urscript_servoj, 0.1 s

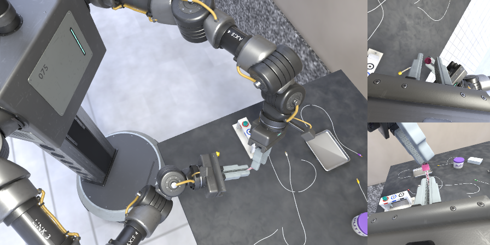R joints 64 36 -103 111 35 -47 -126, 630 -96 186, 89 41 -20, 43 -90 7, 5. L joints 96 -10 -101 29 -66 37 -70, 662 -76 230, -3 -52 -85, -49 -74 47, 27. Torso joints 808. Camera 569 -351 969, -16 42 -90, 97 25 -6
servoj([1.1099, 0.6340, -1.7908, 1.9424, 0.6138, -0.8134, -2.1959]) # right
rq_move(244) # right
servoj([1.6709, -0.1828, -1.7652, 0.5113, -1.1586, 0.6534, -1.2259]) # left
rq_move(193) # left
set_torso([0.808])

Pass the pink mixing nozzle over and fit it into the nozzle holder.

servoj([1.1098, 0.6345, -1.7909, 1.9431, 0.6149, -0.8131, -2.1969]) # right
rq_move(254) # right
servoj([1.6498, -0.1619, -1.7123, 0.5570, -1.1646, 0.5862, -1.2237]) # left
